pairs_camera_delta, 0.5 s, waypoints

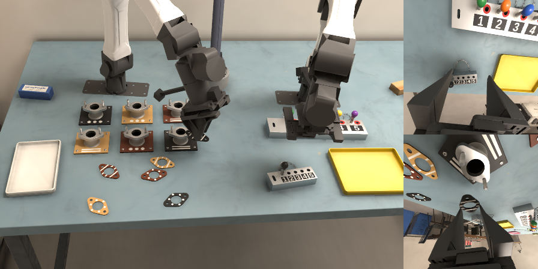R -5 -4 1055, 35 84 41, 41 -53 74, 37. L 254 -12 1028, -4 70 72, 100 5 0, 75. Camera 793, 6 -73 -68

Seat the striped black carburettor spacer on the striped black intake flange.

R: position x=-41 y=-53 z=+8 rotation rx=-7.9 ry=-20.1 rz=-21.6 grip=-9 | L: position x=+0 y=+0 z=+0
